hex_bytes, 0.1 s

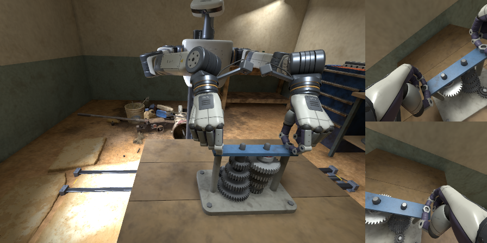R 97 230 330, 25 97 -5, -21 0 -98, 6, tips 18 31 106, 19 60 108, 7 44 66, -10 41 59, -21 41 53. L 274 231 339, -12 99 0, 4 0 100, 5, tips 18 -32 106, 18 -60 107, 6 -43 64, -10 -41 57, -21 -40 52. Base. Camera 386, 1 43 90, 100 -3 0

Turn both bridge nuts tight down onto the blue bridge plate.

7FD80680674186FA39FFF8018157FD8008008008008008007F480A7F58008008007F08018048246C8A17FFF800800800800800800800800800800800800800800800800800800
